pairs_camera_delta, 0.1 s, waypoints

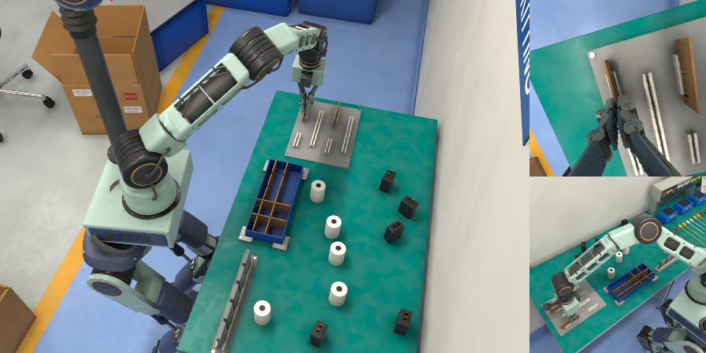R 133 -226 1644, 0 61 79, 96 21 -17, 2. Base. Camera 2000, 0 -62 -79

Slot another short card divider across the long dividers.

position x=+0 y=-13 z=-20 grip=-2 | base forward=+0 left=+0 turn_left=+0.0
